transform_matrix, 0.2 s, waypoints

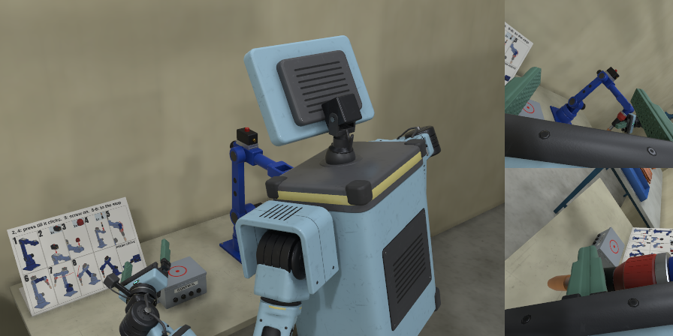R 354 -300 307, 24 85 -47, 55 28 79, 0. L 405 302 418, 66 -72 19, -68 -47 56, 110. Base. Camera -490 1024 1133, 56 -73 -39, -80 -61 -1
right matrix: -0.801 0.549 0.239 0.354 0.447 0.281 0.849 -0.300 0.399 0.787 -0.470 0.307; gripper: 0.000
left matrix: 0.317 -0.678 0.663 0.405 0.504 -0.472 -0.724 0.302 0.804 0.563 0.193 0.418; gripper: 0.110
base: 0.000 0.000 0.000

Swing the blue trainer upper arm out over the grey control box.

right matrix: -0.795 0.554 0.248 0.360 0.456 0.278 0.845 -0.303 0.399 0.785 -0.474 0.305
left matrix: 0.319 -0.677 0.663 0.406 0.502 -0.473 -0.724 0.301 0.804 0.564 0.188 0.417
